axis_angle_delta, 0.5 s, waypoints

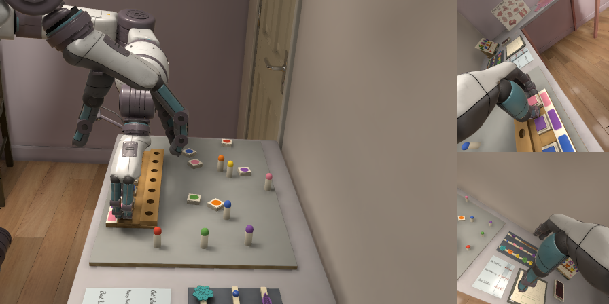R 616 -560 389, 0 0 -100, 100 0 0, 119, tips 21 -14 152, 30 130 154, 6 130 155. L 571 -227 54, 0 0 -100, 0 100 0, 28, tips 21 -34 153, 33 -83 154, 9 -82 154. Base. Camera 691 -1271 722, 10 89 -44, 99 -7 8

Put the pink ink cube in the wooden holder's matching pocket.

right position: 0.0 0.1 0.0; rotation: 0.06 0.87 -0.49 0.3; thumb: 0.0 0.0 0.0
left position: 0.3 -0.2 -0.4; rotation: 0.62 0.75 -0.23 7.1; gripper: 1.3; thumb: 0.0 -1.1 -0.2; index: -0.1 0.4 -0.1; middle: -0.1 0.5 -0.2
base: 0.0 0.0 0.0
